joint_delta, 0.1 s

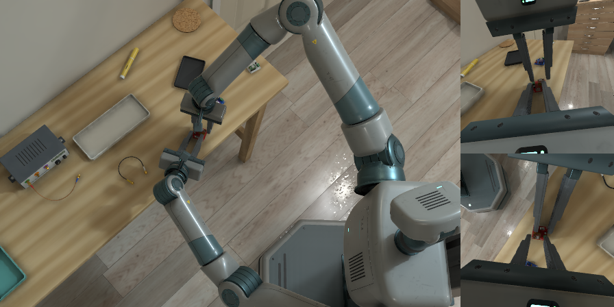R joints -45 134 17 110 112 -48 142, 541 -422 36, 0 0 -100, 96 -30 0, 34. L joints 56 -17 -52 56 -97 67 -58, 563 -388 30, -26 -82 -50, -95 30 0, 24. Torso joints 623. Camera 545 231 1614, -6 -34 -94, -100 -2 7

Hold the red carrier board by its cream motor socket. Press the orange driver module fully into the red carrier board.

R547487499500525456474525 L520535510560511527542533
